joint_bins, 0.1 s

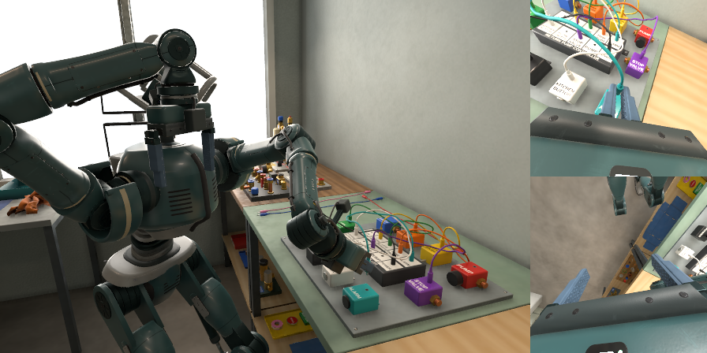R joints 156 45 -110 107 -38 105 -119, 300 -190 367, 0 0 -100, 0 100 0, 110. L joints 110 -11 -127 65 88 -99 -49, 560 69 121, 34 71 -62, 90 -43 0, 10. Torso joints 295. Base. Camera 750 -601 519, -54 80 -27, 83 55 -3

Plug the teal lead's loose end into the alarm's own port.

128 128 128 128 128 128 128 255 126 128 127 127 127 129 129 0 128 128 128 128
